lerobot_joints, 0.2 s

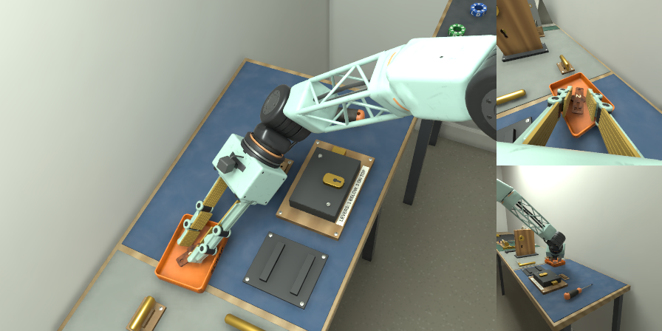R joints 12 67 67 69 56 65, 1111 30 36, 36 72 -60, 85 -52 -12, 38. Torso joints 146. Camera 683 345 990, 35 -46 -82, -88 -45 -13
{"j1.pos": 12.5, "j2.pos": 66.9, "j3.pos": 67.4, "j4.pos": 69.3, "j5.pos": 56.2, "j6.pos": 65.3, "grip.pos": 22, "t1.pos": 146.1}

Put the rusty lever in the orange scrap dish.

{"j1.pos": 12.5, "j2.pos": 67.1, "j3.pos": 66.8, "j4.pos": 68.9, "j5.pos": 56.7, "j6.pos": 65.5, "grip.pos": 0, "t1.pos": 146.0}
